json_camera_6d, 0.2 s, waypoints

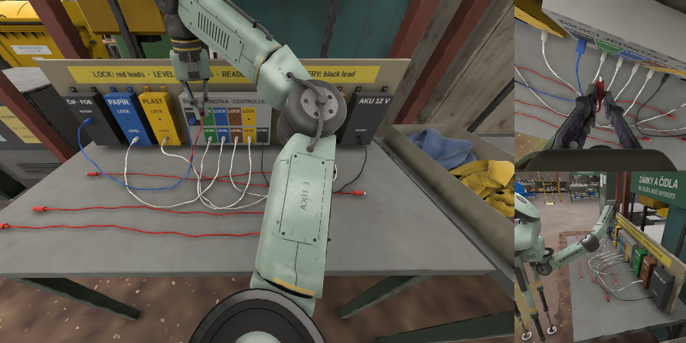R -167 -182 511, -3 70 72, 95 -21 24, 12. Base. Head 0 42. Camera 408, 0 -74 -67
{"arm": {"position": [-0.167, -0.182, 0.511], "rotation": [-0.319, -0.687, 0.653, 0.947, -0.212, 0.240], "gripper": 0.012}, "base": [0.000, 0.000, 0.000], "head": [0.001, 0.732]}

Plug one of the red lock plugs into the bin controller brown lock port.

{"arm": {"position": [-0.120, -0.182, 0.521], "rotation": [-0.168, -0.711, 0.683, 0.986, -0.116, 0.121], "gripper": 0.000}, "base": [0.000, 0.000, 0.000], "head": [0.002, 0.732]}
